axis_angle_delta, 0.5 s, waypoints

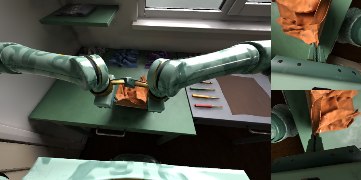R 373 -44 895, 18 8 -98, 98 1 18, 3. L 381 107 891, 18 -8 -98, -98 2 -18, 4. Base. Head 3 55. Camera 182 4 1261, 57 3 -82, 5 -100 0

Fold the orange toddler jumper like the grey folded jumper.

right position: -3.0 0.0 -3.2; rotation: -0.05 0.99 0.12 3.8; gripper: 0.0
left position: -3.1 0.0 -3.2; rotation: 0.04 0.99 -0.13 3.3; gripper: 0.6
